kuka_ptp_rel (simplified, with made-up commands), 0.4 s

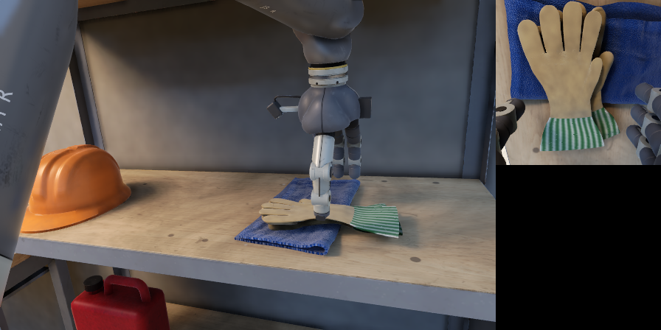R joints 0 25 -20 80 -15 86 -42, 647 -146 83, 9 0 -100, 99 -7 9, 135, tips 0 -80 176, 30 78 178, 0 78 178, -30 77 178. Torso joints 785. Camera 57 -213 299, 90 34 -28, 33 -94 -8

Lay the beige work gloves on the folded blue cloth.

PTP_REL {A1 -0.84, A2 3.05, A3 0.32, A4 0.06, A5 -0.68, A6 0.67, A7 1.62}
GRIP(135.6)
